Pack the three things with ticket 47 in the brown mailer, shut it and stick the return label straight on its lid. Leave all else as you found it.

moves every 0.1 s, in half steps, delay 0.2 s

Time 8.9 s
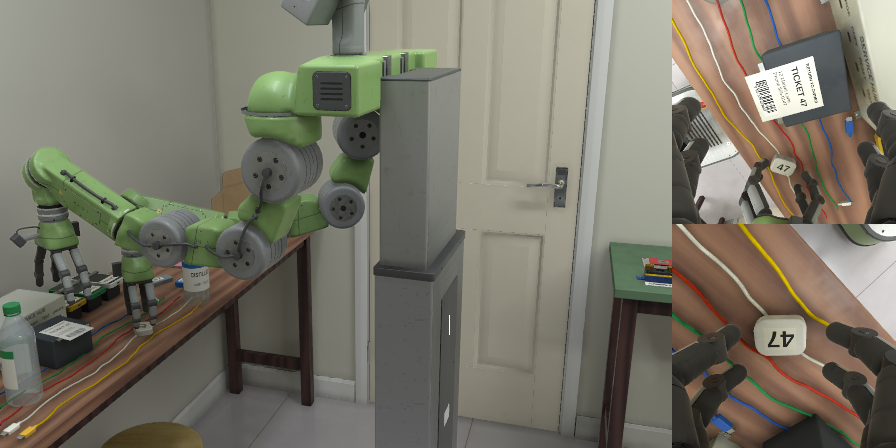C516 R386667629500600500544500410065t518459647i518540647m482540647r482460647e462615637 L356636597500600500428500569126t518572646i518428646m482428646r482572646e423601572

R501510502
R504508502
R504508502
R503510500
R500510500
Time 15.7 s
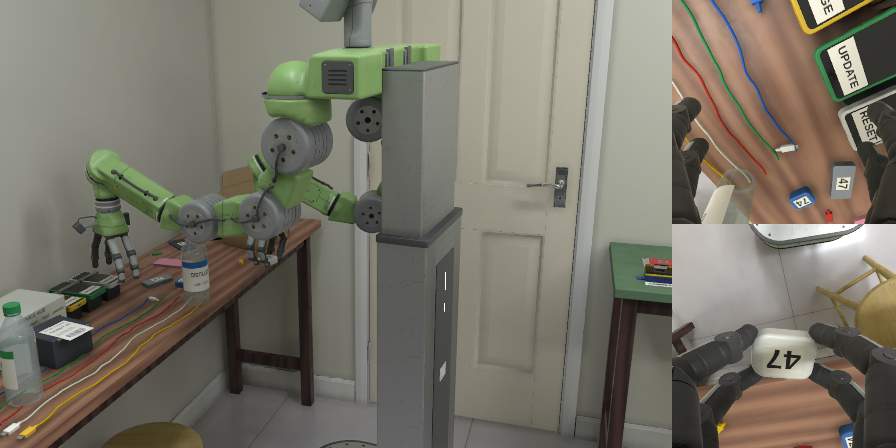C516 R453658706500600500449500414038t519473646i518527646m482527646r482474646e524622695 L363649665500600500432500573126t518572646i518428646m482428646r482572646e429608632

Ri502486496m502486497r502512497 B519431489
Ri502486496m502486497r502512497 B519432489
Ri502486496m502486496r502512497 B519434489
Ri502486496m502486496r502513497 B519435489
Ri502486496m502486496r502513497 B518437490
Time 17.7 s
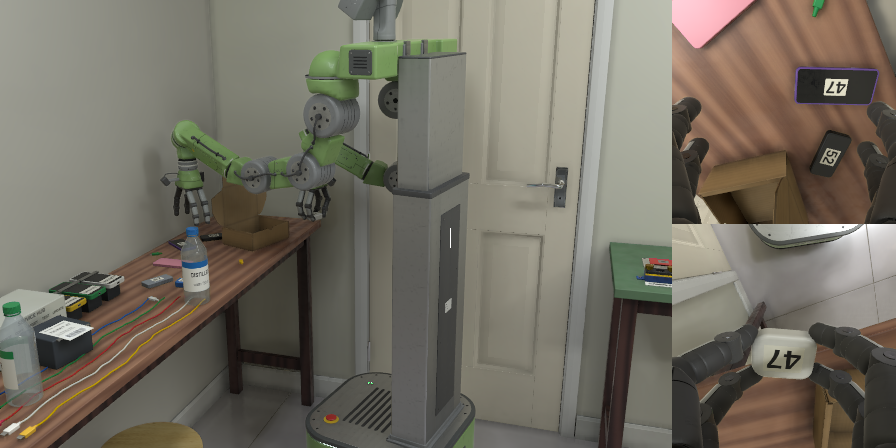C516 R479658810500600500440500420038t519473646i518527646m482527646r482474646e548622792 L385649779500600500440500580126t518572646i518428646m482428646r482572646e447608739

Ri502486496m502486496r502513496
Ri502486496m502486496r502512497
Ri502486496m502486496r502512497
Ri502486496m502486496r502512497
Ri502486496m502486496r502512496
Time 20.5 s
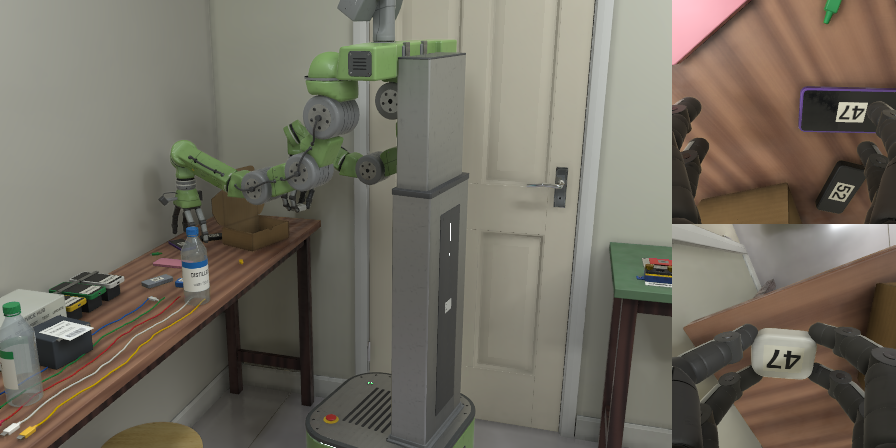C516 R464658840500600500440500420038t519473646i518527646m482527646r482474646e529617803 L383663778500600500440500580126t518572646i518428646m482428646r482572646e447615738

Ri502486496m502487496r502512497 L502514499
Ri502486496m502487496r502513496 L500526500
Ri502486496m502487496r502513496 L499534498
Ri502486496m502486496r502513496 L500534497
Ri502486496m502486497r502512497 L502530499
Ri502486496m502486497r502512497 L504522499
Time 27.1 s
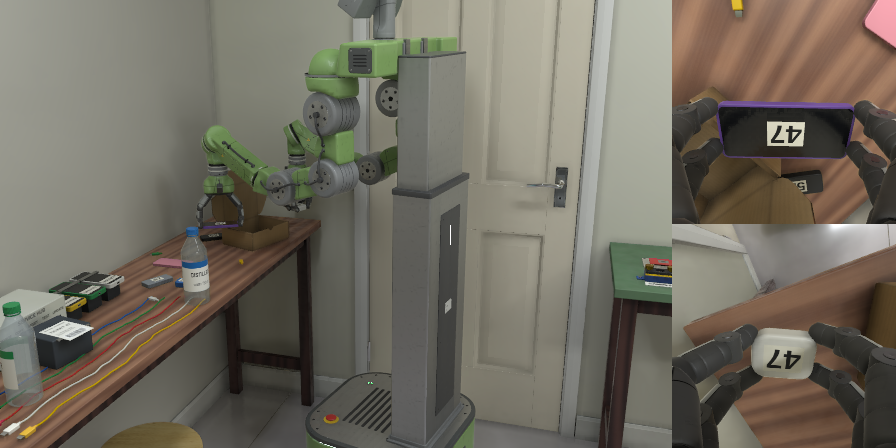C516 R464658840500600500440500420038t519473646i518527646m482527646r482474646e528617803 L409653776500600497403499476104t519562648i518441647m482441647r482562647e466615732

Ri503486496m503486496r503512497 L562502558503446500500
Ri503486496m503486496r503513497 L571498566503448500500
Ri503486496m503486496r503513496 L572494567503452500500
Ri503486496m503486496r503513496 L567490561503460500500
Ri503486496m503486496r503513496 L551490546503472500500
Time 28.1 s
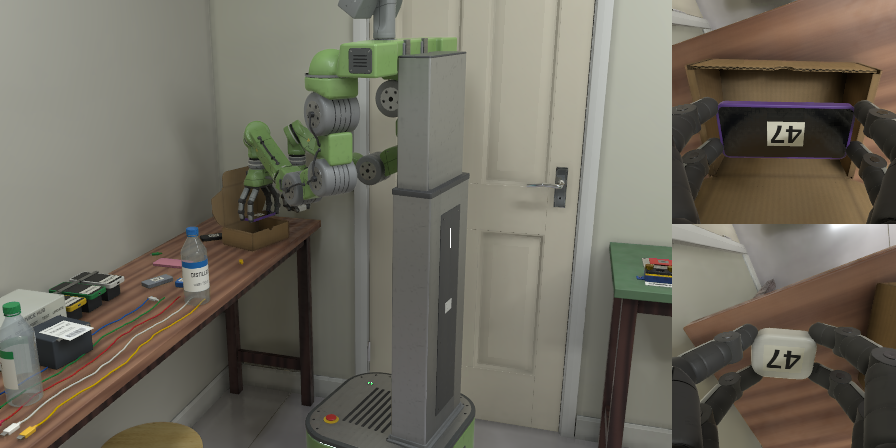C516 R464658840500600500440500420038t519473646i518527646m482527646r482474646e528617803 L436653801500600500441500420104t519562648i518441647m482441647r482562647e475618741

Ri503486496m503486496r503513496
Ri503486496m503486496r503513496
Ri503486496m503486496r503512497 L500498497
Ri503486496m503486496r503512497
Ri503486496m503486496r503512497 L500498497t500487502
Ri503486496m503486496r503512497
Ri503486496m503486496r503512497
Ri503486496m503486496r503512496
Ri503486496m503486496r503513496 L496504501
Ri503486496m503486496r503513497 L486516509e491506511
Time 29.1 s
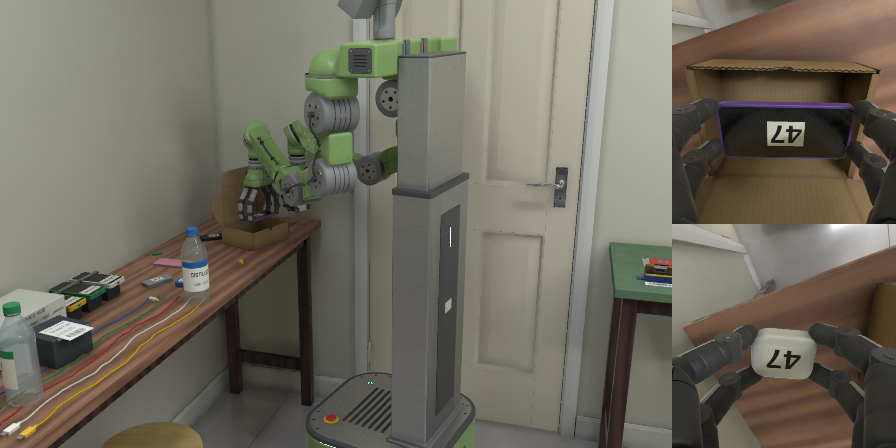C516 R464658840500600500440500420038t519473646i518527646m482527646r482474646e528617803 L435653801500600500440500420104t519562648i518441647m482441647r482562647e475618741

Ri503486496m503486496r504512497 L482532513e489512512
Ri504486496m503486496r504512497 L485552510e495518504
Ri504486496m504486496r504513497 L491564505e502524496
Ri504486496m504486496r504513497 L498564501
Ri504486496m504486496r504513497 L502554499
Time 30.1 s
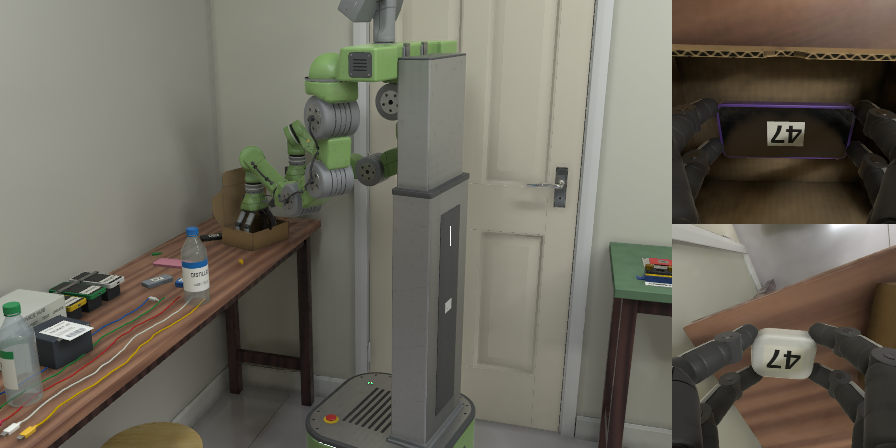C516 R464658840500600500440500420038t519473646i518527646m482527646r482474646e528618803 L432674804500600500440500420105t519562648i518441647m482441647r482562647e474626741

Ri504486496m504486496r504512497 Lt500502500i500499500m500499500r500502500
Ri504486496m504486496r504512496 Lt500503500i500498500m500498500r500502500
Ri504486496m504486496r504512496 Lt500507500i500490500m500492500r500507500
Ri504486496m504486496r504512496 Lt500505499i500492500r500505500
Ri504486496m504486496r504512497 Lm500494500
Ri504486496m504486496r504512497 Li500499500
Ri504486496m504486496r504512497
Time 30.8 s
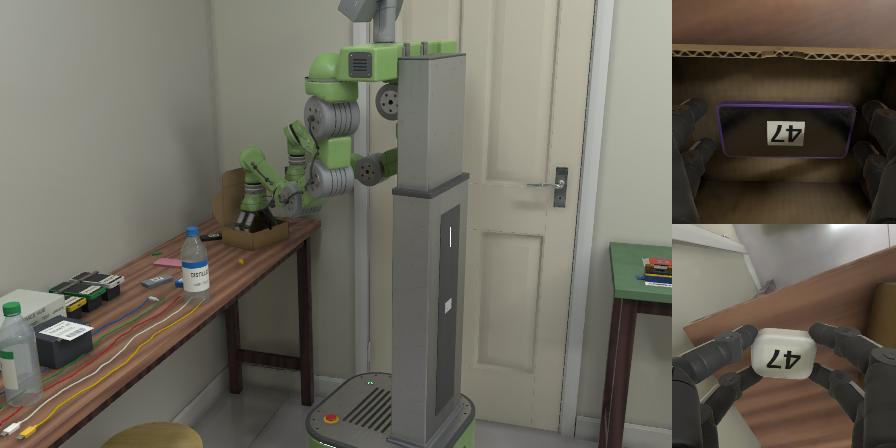C516 R464658840500600500440500420038t519473646i518527646m482527646r482474646e528618803 L432673804500600500440500420124t519570647i518430647m482431647r482570647e474626741

Ri504486496m504486496r504512497
Ri504486496m504486496r504512497
Ri504486496m504486496r504512497
Ri504486496m504486496r504512497
Ri504486496m504486496r504512497
Ri504486496m504486496r504512497
Ri504486496m504486496r504512497 L502490499
Ri504486496m504486496r504512497 L502474499
Ri504486496m504486496r504512497 L502452499
Ri504486496m504486496r504512497 L502428499
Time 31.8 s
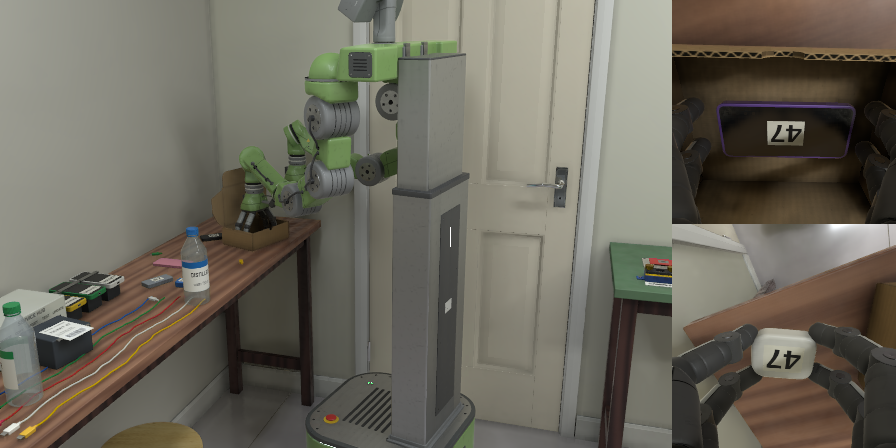C516 R464658840500600500440500420038t519473646i518527646m482527646r482474646e528618803 L432672804500600500440500420124t519570647i518430647m482429647r482570647e474625741

Ri504486496m504486496r504512497 L497424490
Ri504486496m504486496r504512497 L489442478500502503500
Ri504486496m504486496r504512497 L474464457501502504500t500494500i500505500m500505500r500494500
Ri504486496m504486496r504512497 L456478435502502506500t500488500i500511500m500511500r500489500
Ri504486496m504486496r504512497 L445486418504502507500t500489500i500511500m500511500r500488500
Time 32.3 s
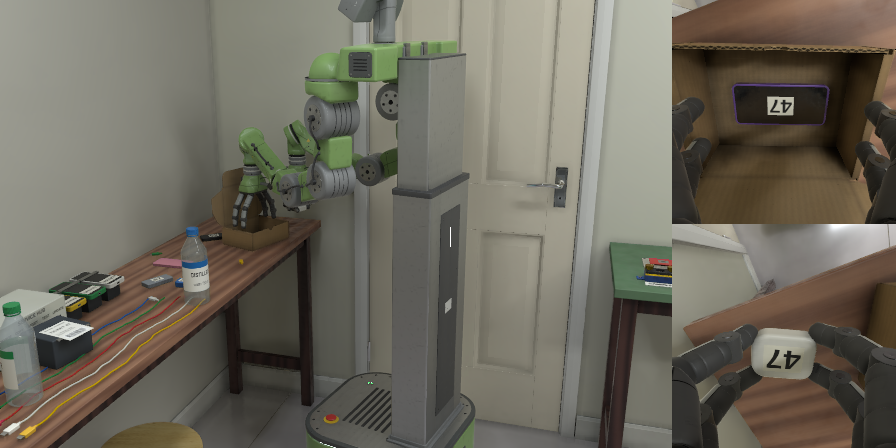C516 R464658840500600500440500420038t519473646i518527646m482527646r482474646e528618803 L431657802499600500440500420124t519570647i518430647m482429647r482571647e473619741

Ri504486496m504486496r504512497 L441490411504504507500t500500501i500502501m500502501r500498501
Ri504486496m504486496r504512497 L443492410504504507500t500496501i500509502m500509502r500490502
Ri504486496m504486496r504512497 L443494410502504509500t500502500i500502500m500503500r500498500
Ri504486496m504486496r504512497 L441496411502504509500t500499499i500501499m500501499r500498499
Ri504486496m504486496r504512497 L441500411500506506500t500501499r500503499
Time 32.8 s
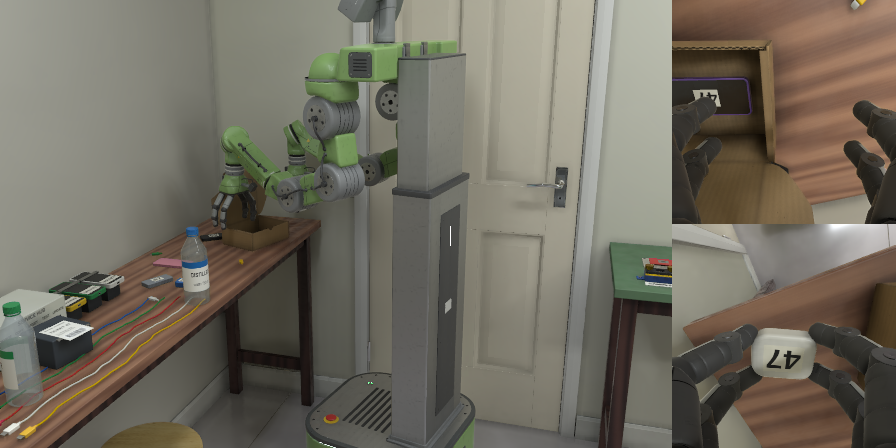C516 R464658840500600500440500420038t519473646i518527646m482527646r482474646e528618803 L414653778492600505437499422101t519560648i518442648m482442648r482557648e473620727

Ri504486496m504486496r504512497 L443504410500504503500t500492500i500509500m500508500r500491500
Ri504486496m504486496r504512497 L445510410498504501500t500498500i500500499m500500499r500500499
Ri504486496m504486496r504512497 L447514409496504498500t500494500i500506500m500507500r500493500
Ri504486496m504486496r504512497 L449516407496502495500t500502499i500496499m500496499r500505499
Ri504486496m504486496r504512497 L450518409496502495500t500502500
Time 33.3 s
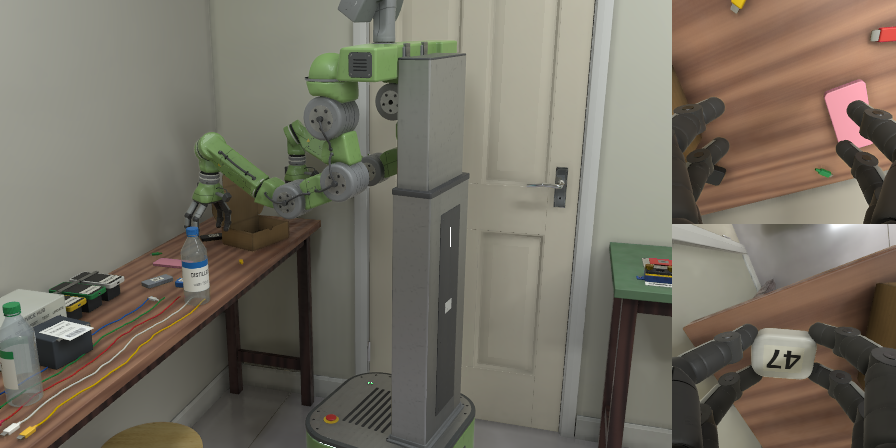C516 R464658840500600500440500420038t519473646i518527646m482527646r482474646e528618803 L400654756489599506434498425093t519556647i518447647m482446647r482552647e470621720

Ri504486496m504486496r504512497 L450520409496502495500
Ri504486496m504486496r504512497 L450520409495500494500i500498500m500498500
Ri504486496m504486496r504512497 L451522408495500494500r500501500
Ri504486496m504486496r504512497 L452522412495500497500
Ri504486496m504486496r504512497 L454520414495500497500
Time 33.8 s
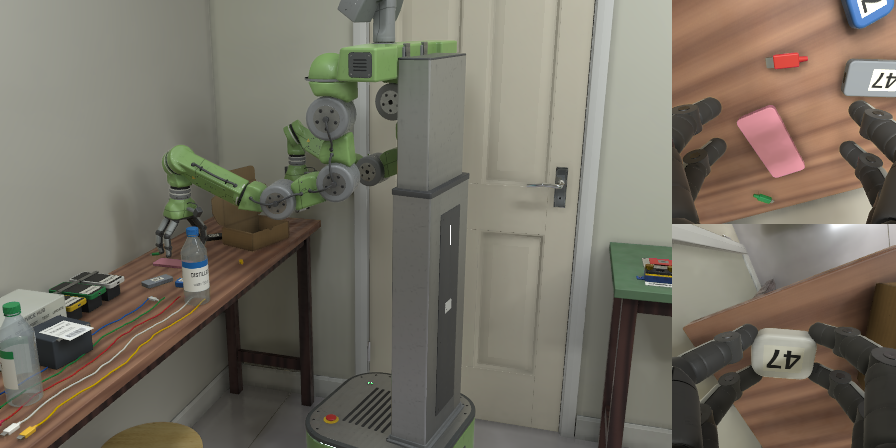C516 R464658840500600500440500420038t519473646i518527646m482527646r482474646e528618803 L385659731496600503433500426099t519558647i518443646m482443646r482557646e460619714

Ri504486496m504486496r504512497 L462516427
Ri504486496m504486496r504512497 L473510449499500498500
Ri504486496m504486496r504512497 L487504472497502500500
Ri504486496m504486496r504512497 L497500490
Ri504486496m504486496r504512497 L502498499498500501500
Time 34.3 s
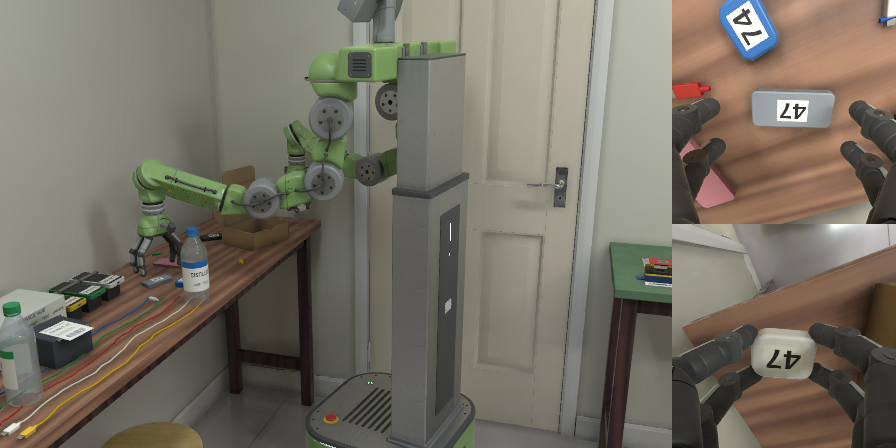C516 R464658840500600500440500420038t519473646i518527646m482527646r482474646e528618803 L374665710500600501432501426099t519558647i518443647m482442647r482557646e450617708

Ri504486496m504486496r504512497
Ri504486496m504486496r504512497
Ri504486496m504486496r504512497
Ri504486496m504486496r504512497
Ri504486496m504486496r504512497 L504498505
Ri504486496m504486496r504512497 Le501470502
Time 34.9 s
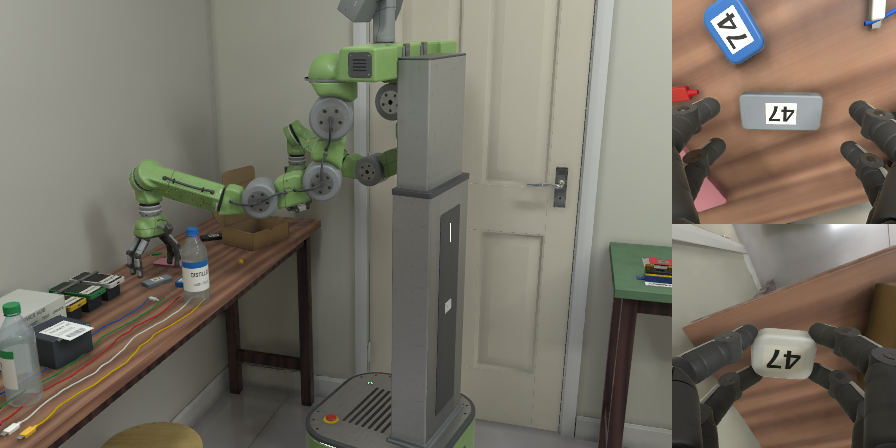C516 R464658840500600500440500420038t519473646i518527646m482527646r482474646e528618803 L373665709500600500432500427099t519558647i518443647m482442647r482557646e449616708

Ri504486496m504486496r504512497
Ri504486496m504486496r504512497
Ri504486496m504486496r504512497
Ri504486496m504486496r504512497 L502500499
Ri504486496m504486496r504512497 L503510500
Ri504486496m504486496r504512497 L504522502
Ri504486496m504486496r504512497 L506532500
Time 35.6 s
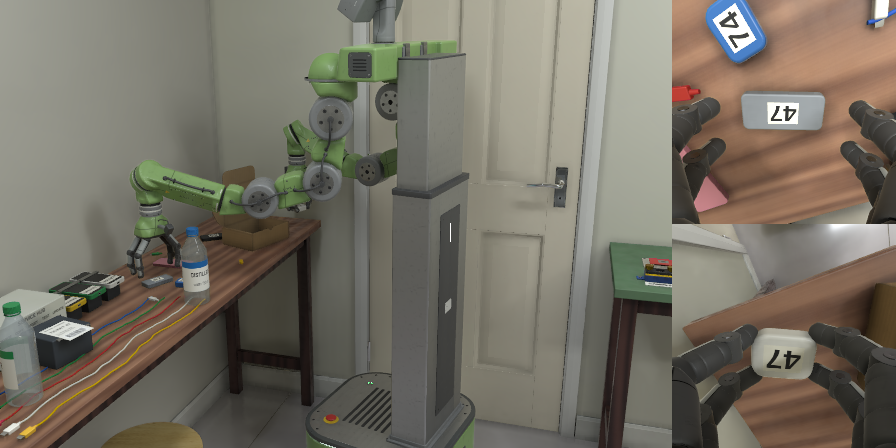C516 R464658840500600500440500420038t519473646i518527646m482527646r482474646e528618803 L373665709500600500432500427099t519558647i518443647m482442647r482557646e449617708

Ri504486496m504486496r504512497 L504534499
Ri504486496m504486496r504512497 L503528500
Ri504486496m504486496r504512497 L502518499
Ri504486496m504486496r504512497 L502508499
Ri504486496m504486496r504512497 L503502500
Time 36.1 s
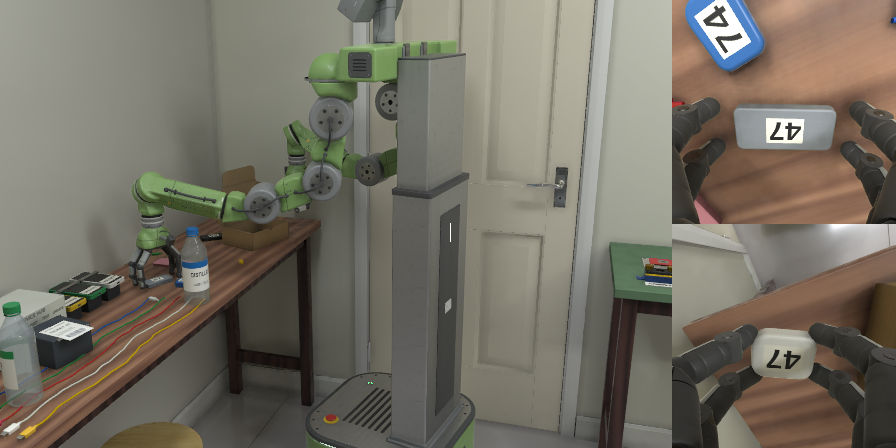C516 R464658840500600500440500420038t519473646i518527646m482527646r482474646e528618803 L374674709500600500432500427099t519558647i518443647m482442647r482557646e451620708

Ri504486496m504486496r504512497
Ri504486496m504486496r504512497 Lt500496500i500503500m500503500r500497500
Ri504486496m504486496r504512497 Lt500491500i500508500m500508500r500491500
Ri504486496m504486496r504512497 Lt500488500i500512500m500512500r500487500
Ri504486496m504486496r504512497 Li500512500m500512500r500487500
Ri504486496m504486496r504512497 Lt500494499i500512500m500512500r500487500
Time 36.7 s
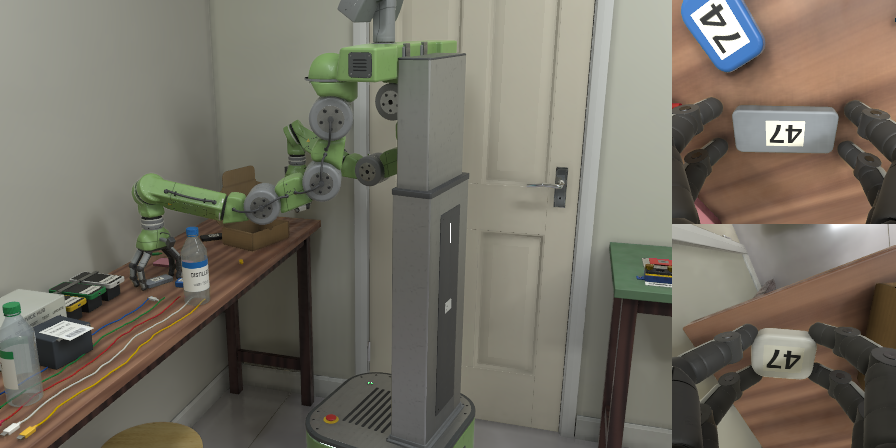C516 R464658840500600500440500420038t519473646i518527646m482527646r482474646e528618803 L374674710500600500432500427086t519550647i518448646m482448646r482551646e451621708

Ri504486496m504486496r504512497 Li500511500m500506500r500501500
Ri504486496m504486496r504512497 Lt500505500i500505500r500495500
Ri504486496m504486496r504512497 Lt500498501i500514500m500514500r500485500
Ri504486496m504486496r504512497 Lt500490500i500522498m500522498r500474497
Ri504486496m504486496r504512497 Lt500486500i500526497m500526497r500472497
Ri504486496m504486496r504512497 Lt500488499r500472496
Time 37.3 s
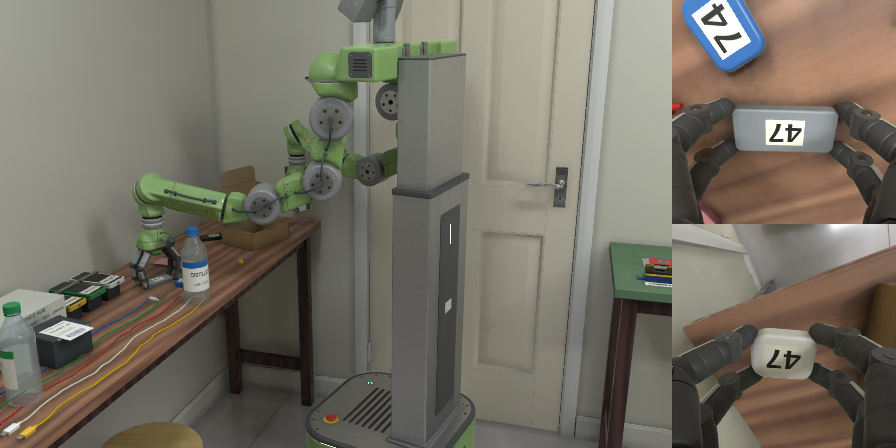C516 R464658840500600500440500420038t519473646i518527646m482527646r482474646e528618803 L374674710500600500432500427076t519548647i518455647m482455647r482547646e451621708

Ri504486496m504486496r504512497 Lr500472496
Ri504486496m504486496r504512497
Ri504486496m504486496r504512497
Ri504486496m504486496r504512497
Ri504486496m504486496r505512497
Ri504486496m504486496r505512497
Ri504486496m504486496r505512497 L502498499
Ri504486496m504486496r505512497 L502484499
Ri504486496m504486496r505512497 L501464502
Ri504486496m504486496r505512497 L503444516
Ri504486496m504486496r505512497 L508434535500498500500
Ri504486496m504486496r505512497 L513442559
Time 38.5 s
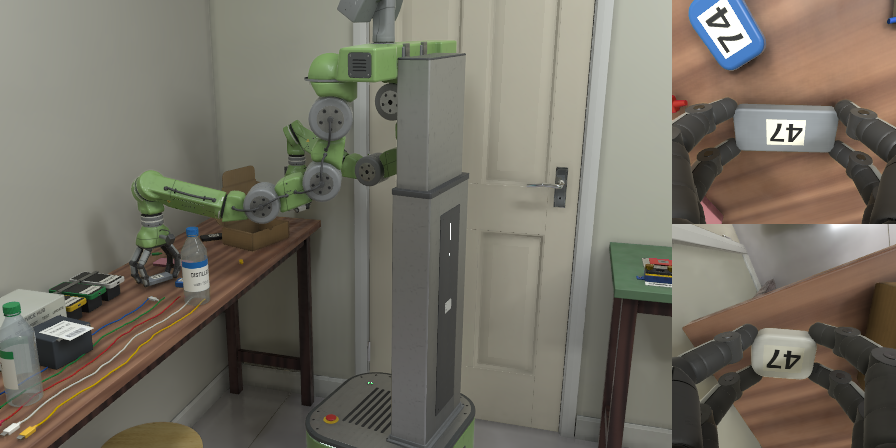C516 R464658840500600500440500420038t519473646i518527646m482527646r482474646e528618803 L374671710500600500432500427074t519546647i518456647m482456647r482546646e450619708

Ri505486496m504486496r505512497 L517458580500498500500
Ri505486496m504486496r505512497 L526470590500496500500
Ri505486496m504486496r505512497 L537476594
Ri505486496m504486496r505512497 L546482595502498499500
Ri505486496m504486496r505512497 L551486595502498499500
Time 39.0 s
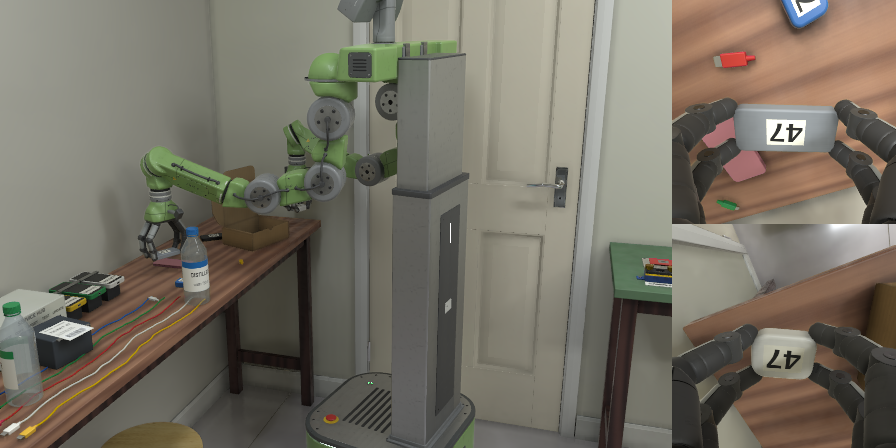C516 R464658840500600500440500420038t519473646i518527646m482527646r482474646e528618803 L379658729499600500434499425074t519546647i518456647m482456647r482546646e453615716

Ri505486496m504486496r505512497 L556490594502496499500
Ri505486496m505486496r505512497e498502501 L559494592e532496528
Ri505486496m505486496r505512497e498504501 L563494591500498500500e533494527
Ri505486496m505486496r505512497 L566496588500498500500
Ri505486496m505486496r505512497 L569496586502496499500
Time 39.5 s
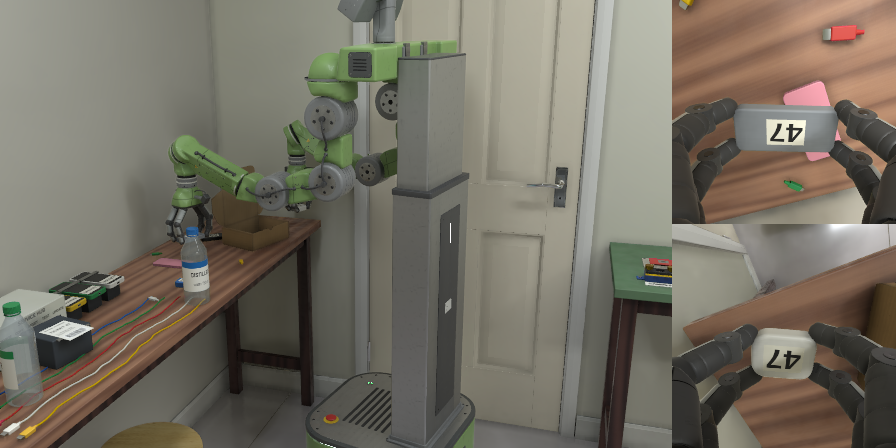C516 R464658840500600500440500420038t519473646i518527646m482527646r482474646e528619803 L393655755500600500436500423074t519546647i518456647m482456647r482546646e461615725

Ri505486496m505486496r505512497 L569494583
Ri505486496m505486496r505512497 L574496582502498499500
Ri505486496m505486496r505512497 L577498579
Ri505486496m505486496r505512497 L578496578502498499500
Ri505486496m505486496r505512497 L579494575502496499500
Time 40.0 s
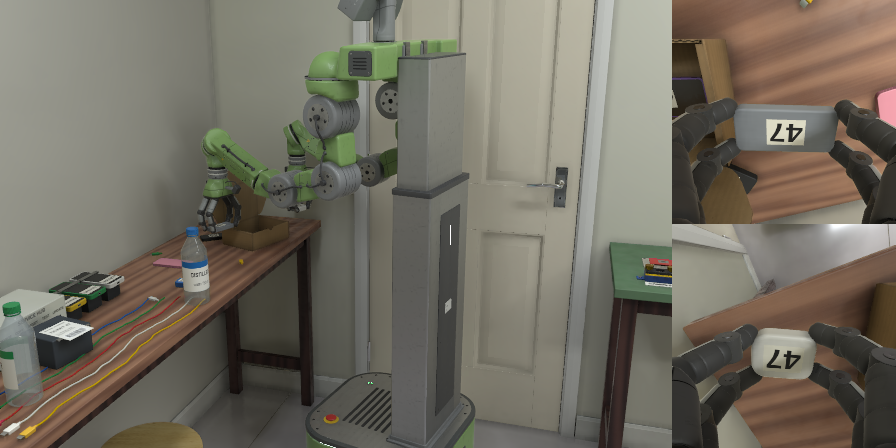C516 R464658840500600500440500420038t519473646i518527646m482527646r482474646e528619803 L410654776500600500438499422074t519546647i518456647m482456647r482546646e467616731

Ri505486496m505486496r505512497 L578494571
Ri505486496m505486495r505512497 L574494563500498500500
Ri505486496m505486495r505512497 L558494548500498500500
Ri505486496m505486496r505512497 L538494530502498499500
Ri505486496m505486496r505512497 L519496513
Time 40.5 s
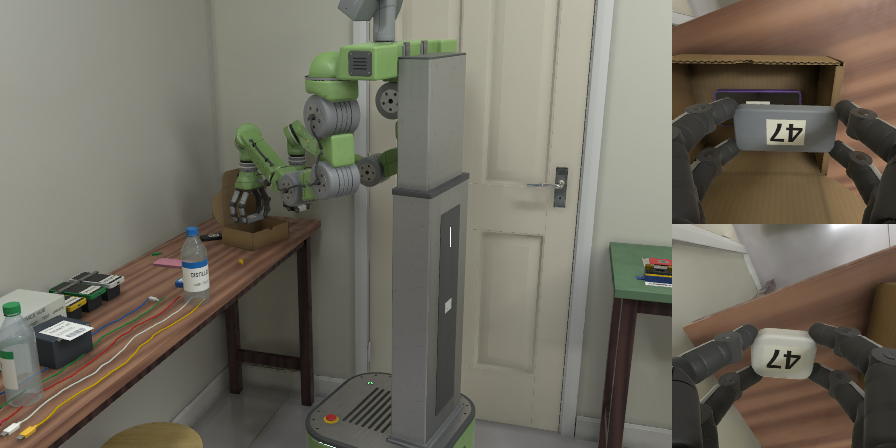C516 R464658840500600500440500420038t519473646i518527646m482527646r482474646e528619803 L433653798499600499440499420074t519546647i518456647m482456647r482546646e475617739

Rt499512497i505485496m505485496r505513497
Rt499511497i505486496m505486496r505512497 L500498497
Ri505486496m505486496r505512497
Ri505486496m505486496r505512497
Ri505486496m505486496r505512497
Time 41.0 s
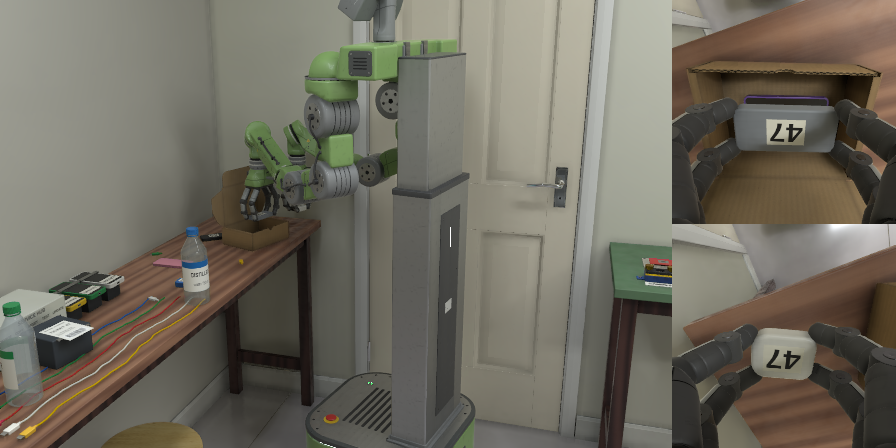C516 R464658840500600500440500420038t519473646i518527646m482527646r482474646e528619803 L436653801500600500441500420074t519546647i518456647m482456647r482546646e476617740

Ri505486496m505486496r505512497 L500498497
Ri505486496m505486496r505512497
Ri505486496m505486496r505512497 L500498497
Ri505486496m505486496r505512497
Ri505486496m505486496r505512497
Ri505486496m505486496r505512497
Ri505486496m505486496r505512497 L496504501
Ri505486496m505486496r505512497 L488514507
Ri505486496m505486496r505512497 L482528513e487506513
Ri505486496m505486496r505512497 L482546513e492508506
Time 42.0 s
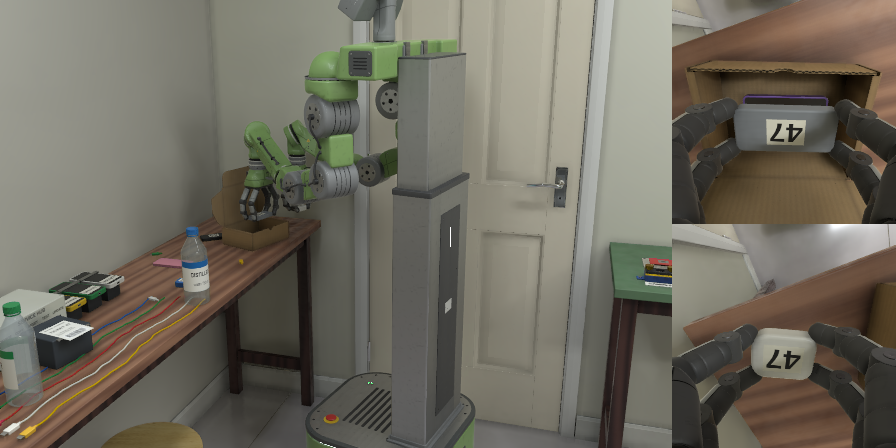C516 R464658840500600500440500420038t519473646i518527646m482527646r482474646e528619803 L436654801500600500440500420074t519546647i518456647m482456647r482546646e475617740

Ri505486496m505486496r505512497 L488558507
Ri505486496m505486496r505512497 L497562503
Ri505486496m505486496r505512497 L500550500
Ri505486496m505486496r505512497 L502534496
Ri505486496m505486496r505512497 L500516497t499494500i500512499m500512499r500486499
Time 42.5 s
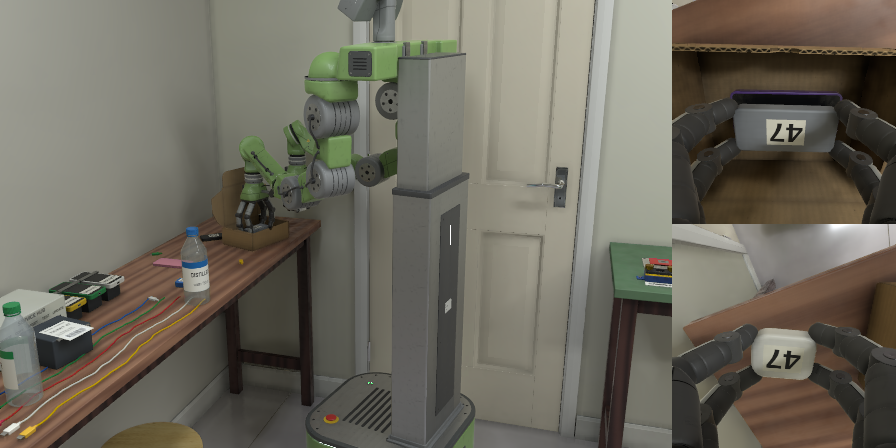C516 R464658840500600500440500420038t519473646i518527646m482527646r482474646e528619803 L432668804500600499440500420074t519546647i518456647m482456647r482546646e474623742

Ri505486496m505486496r505512497 L502506499t500499500i500500501m500500501r500500501
Ri505486496m505486496r505512497 Lt500501500i500499500m500499500r500501500
Ri505486496m505486496r505512497 Lt500501500i500498500m500498500r500501500
Ri505486496m505486496r505512497 Lt500502500i500498500m500498500r500501500
Ri505486496m505486496r505512497 Lt500503500i500497500m500497500r500502500
Ri505486496m505486496r505512497 Lt500509500i500489500m500489500r500508500
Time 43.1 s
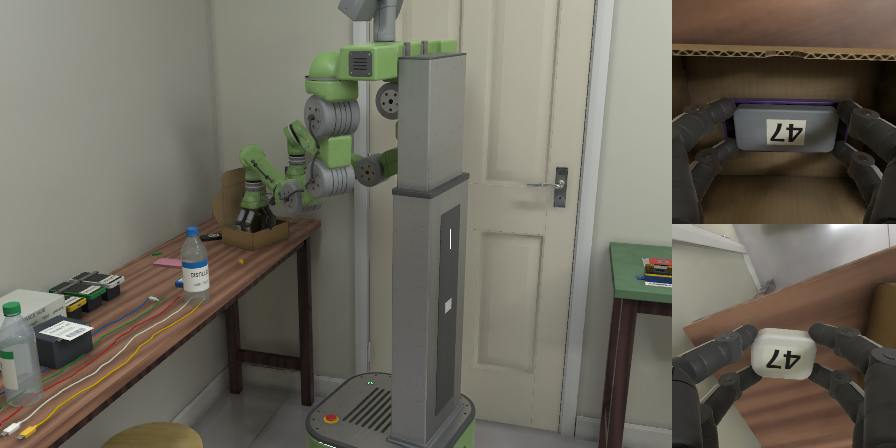C516 R464658840500600500440500420038t519473646i518527646m482527646r482474646e528619803 L432671804500600500441500420079t519549647i518454647m482454647r482549647e474625741

Ri505486496m505486496r505512497 Lt500507500i500487500m500488500r500510500
Ri505486496m505486496r505512497 Lt499504500i500488499m500488499r500509500
Ri505486496m505486496r505512497 Li500496499m500496499r500506499
Ri505486496m505486496r505512497 Li500501500m500501500r500500499
Ri505486496m505486496r505512497 Li500503500m500503500r500498500
Ri505486496m505486497r505512497 Lr500497500
